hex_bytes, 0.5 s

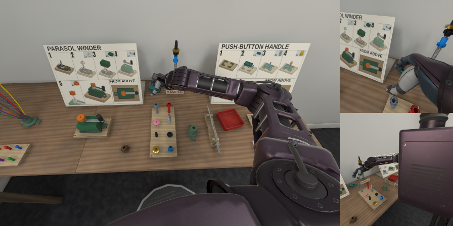R -80 436 437, -60 80 -3, -4 0 100, 50, tips 12 9 105, 20 71 105, 5 71 105, -8 34 56, -18 33 50. Base. Head -18 55. Camera 1348, 0 82 57, 100 0 0

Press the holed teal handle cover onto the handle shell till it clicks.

6A7A639126727B2A2E623800800800800800800800800800800800800800800800800800800800800
